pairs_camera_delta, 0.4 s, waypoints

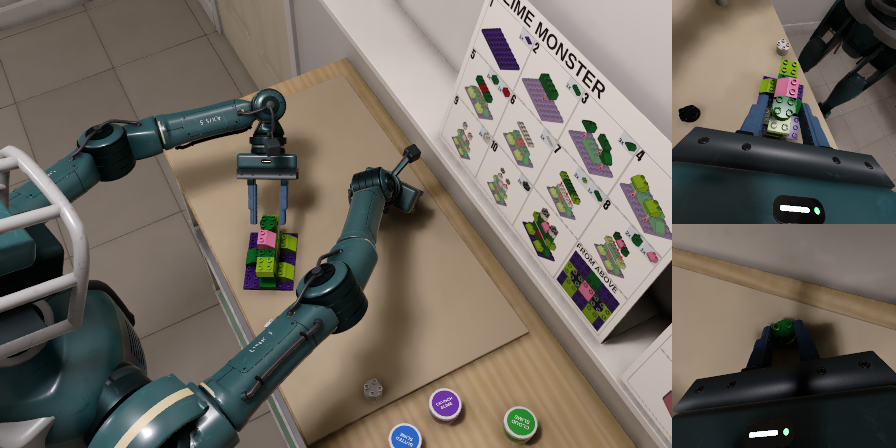R 139 -65 1490, 36 0 93, 84 44 -33, 30. L -128 -11 1383, -1 99 10, -100 -1 5, 43. Base. Camera 1242, -4 -56 -83

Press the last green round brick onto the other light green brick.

R: position x=-12 y=-16 z=-35 rotation rx=+0.0 ry=-0.5 rz=-0.9 grip=-12 | L: position x=-10 y=-21 z=-19 rotation rx=+0.1 ry=+0.1 rz=+0.0
